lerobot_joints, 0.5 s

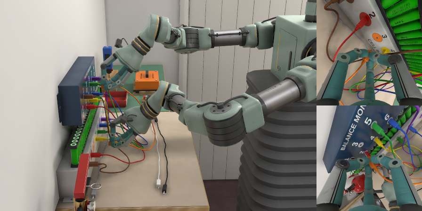R joints 85 3 -68 77 75 -106 -88, 689 49 257, 69 8 -72, -72 -9 -69, 6, tips 0 -8 143, 12 4 145, -11 4 145. L joints 71 27 -84 95 54 -80 -88, 669 87 75, 71 -10 -70, 69 -9 72, 4, tips 0 6 143, 12 -4 145, -11 -4 145. Torso joints 419. Base. Camera 549 1194 635, -2 -93 -37, -100 2 0
{"right_j1.pos": 85.1, "right_j2.pos": 3.3, "right_j3.pos": -68.2, "right_j4.pos": 76.9, "right_j5.pos": 74.8, "right_j6.pos": -106.3, "right_j7.pos": -88.4, "right_grip.pos": 4, "right_thumb_x.pos": 0.0, "right_thumb_y.pos": -8.1, "right_thumb_z.pos": 143.4, "right_index_x.pos": 11.6, "right_index_y.pos": 4.3, "right_index_z.pos": 144.8, "right_middle_x.pos": -11.2, "right_middle_y.pos": 4.3, "right_middle_z.pos": 144.9, "left_j1.pos": 71.3, "left_j2.pos": 27.1, "left_j3.pos": -84.1, "left_j4.pos": 95.4, "left_j5.pos": 53.6, "left_j6.pos": -80.0, "left_j7.pos": -88.1, "left_grip.pos": 3, "left_thumb_x.pos": 0.0, "left_thumb_y.pos": 6.0, "left_thumb_z.pos": 143.2, "left_index_x.pos": 12.3, "left_index_y.pos": -3.7, "left_index_z.pos": 145.4, "left_middle_x.pos": -11.1, "left_middle_y.pos": -4.1, "left_middle_z.pos": 145.2, "t1.pos": 418.9, "forward.pos": 0.0, "left.pos": 0.0, "turn_left.pos": 0.0}

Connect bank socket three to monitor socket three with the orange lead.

{"right_j1.pos": 84.2, "right_j2.pos": 2.6, "right_j3.pos": -68.4, "right_j4.pos": 73.8, "right_j5.pos": 71.9, "right_j6.pos": -102.6, "right_j7.pos": -91.5, "right_grip.pos": 0, "right_thumb_x.pos": 0.0, "right_thumb_y.pos": -8.2, "right_thumb_z.pos": 143.6, "right_index_x.pos": -3.3, "right_index_y.pos": 3.1, "right_index_z.pos": 137.8, "right_middle_x.pos": 1.9, "right_middle_y.pos": 1.9, "right_middle_z.pos": 138.6, "left_j1.pos": 70.8, "left_j2.pos": 25.6, "left_j3.pos": -84.4, "left_j4.pos": 90.5, "left_j5.pos": 52.0, "left_j6.pos": -76.0, "left_j7.pos": -91.0, "left_grip.pos": 0, "left_thumb_x.pos": 0.0, "left_thumb_y.pos": 1.8, "left_thumb_z.pos": 141.1, "left_index_x.pos": -0.7, "left_index_y.pos": 0.7, "left_index_z.pos": 138.9, "left_middle_x.pos": 1.1, "left_middle_y.pos": 0.7, "left_middle_z.pos": 138.8, "t1.pos": 419.0, "forward.pos": 0.0, "left.pos": 0.0, "turn_left.pos": 0.0}
